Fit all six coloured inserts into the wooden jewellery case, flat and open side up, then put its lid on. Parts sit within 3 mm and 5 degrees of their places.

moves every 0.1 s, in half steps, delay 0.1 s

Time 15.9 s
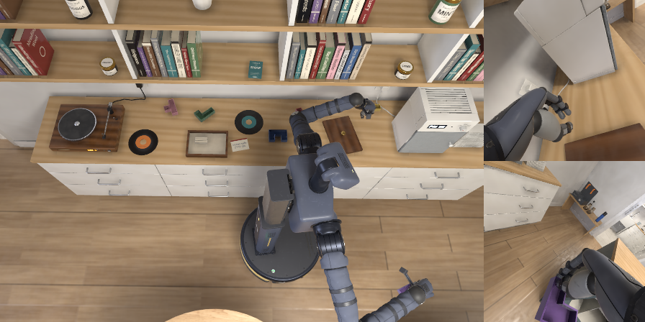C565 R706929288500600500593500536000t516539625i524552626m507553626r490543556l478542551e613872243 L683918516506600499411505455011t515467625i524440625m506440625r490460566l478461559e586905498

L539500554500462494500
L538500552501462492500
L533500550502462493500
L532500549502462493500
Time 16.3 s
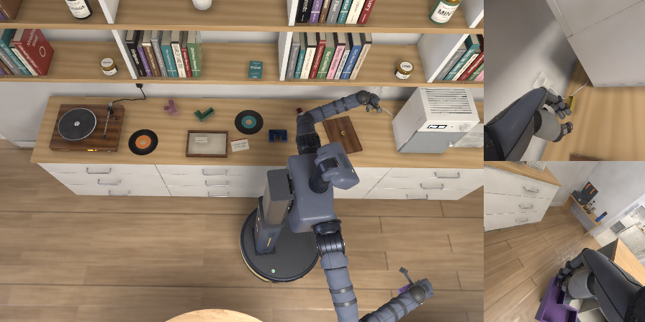C565 R706929288500600500593500536000t516539625i524552626m507553626r490543556l478542551e613872243 L691918526510599501425508434011t515467625i524440625m506440625r490460566l478461559e593905498

L531500547503462492500
L530502546505462493500
L528506544503462495500
L527508543503462495500
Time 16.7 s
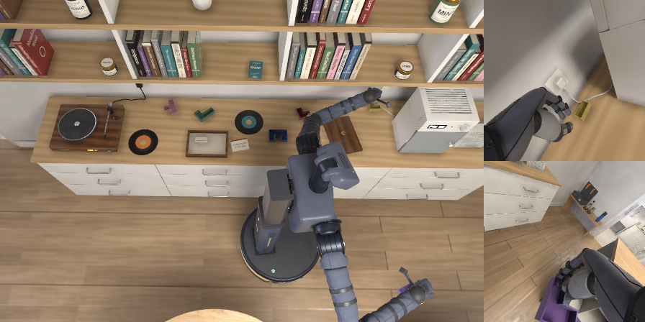C565 R706929288500600500593500536000t516539625i524552626m507553626r490543556l478542551e613872243 L698919538514599507450513414011t515467625i524440625m506440625r490460566l478461559e606905495

L524516540503464495500
L524522540506464495500
L524532537506462495500
L524540537506462495500
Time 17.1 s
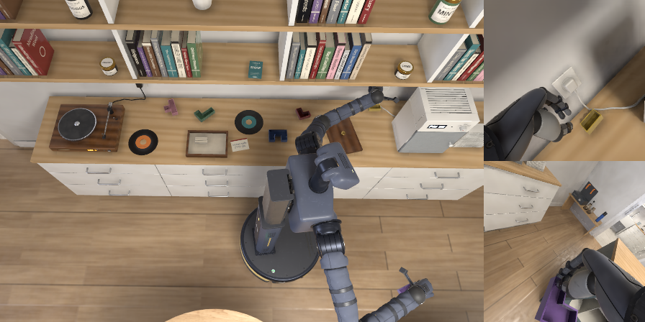C565 R706929288500600500593500536000t516539625i524552626m507553626r490543556l478542551e613872243 L703923547515598513477517404012t515467625i524440625m506440625r490460566l478461559e617904490

L523558536506464495500
L519572531505466496500
L513576521503476497500
L506568510504488499500
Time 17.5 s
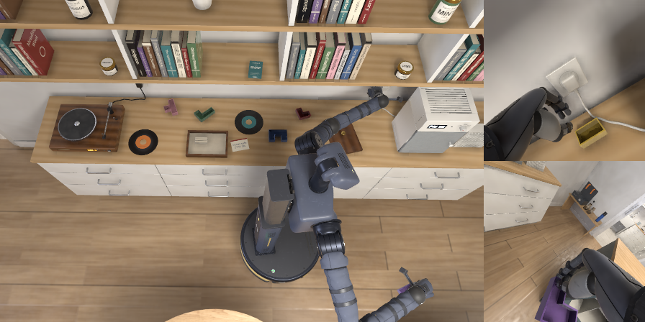C565 R706929288500600500593500536000t516539625i524552626m507553626r490543556l478542551e613872243 L707935554514597519499519402012t515467625i524440625m506440625r490460566l478461559e626902486

L503546503
L500526500
hold
hold
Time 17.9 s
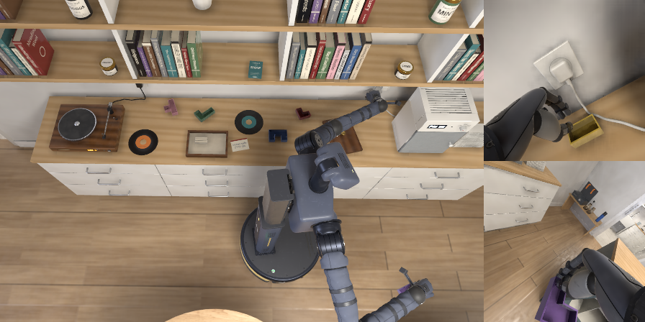C565 R706929288500600500593500536000t516539625i524552626m507553626r490543556l478542551e613872243 L708944555513597521502521402012t515467625i524440625m506440625r490460566l478461559e629902483

hold
L500514500500498500500
L500528500
L502530499
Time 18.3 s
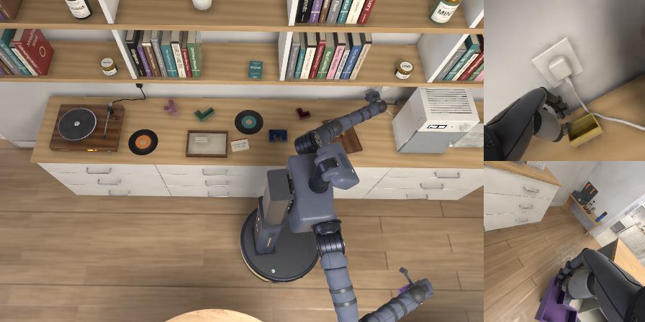C565 R706929288500600500593500536000t516539625i524552626m507553626r490543556l478542551e613872243 L708946555513597521503521402012t515467625i524440625m506440625r490460566l478461559e629902483

L500524500
L500518500
L500514500
L500508500
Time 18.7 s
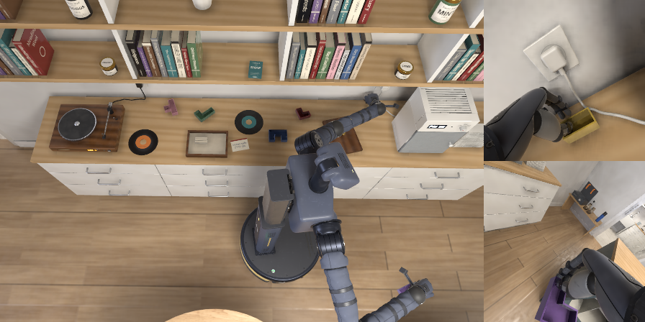C565 R706929288500600500593500536000t516539625i524552626m507553626r490543556l478542551e613872243 L708951554513597521503521402012t515467625i524440625m506440625r490460566l478461559e630902482

hold
hold
Lt500495500i500504500m500504500
Lt500494500i500505500m500505500
Lt500494500i500506500
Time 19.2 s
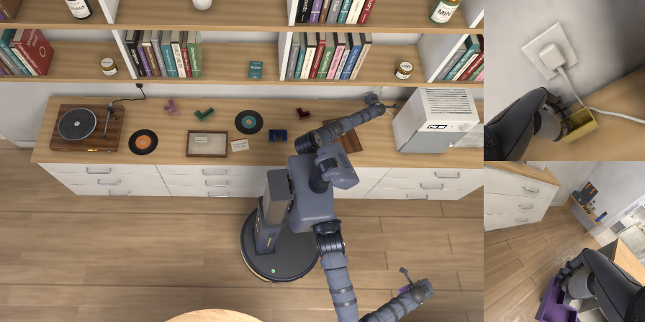C565 R706929288500600500593500536000t516539625i524552626m507553626r490543556l478542551e613872243 L708952554513597521503521402005t515463625i524443626m506443625r490460566l478461559e631902482

Lt500495500i500506500m500505500
Lt500495500i500505500m500505500
Lt500498499i500502499m500503500
Rt502518493 L500500500t501492497i499504498m500502498r500500499
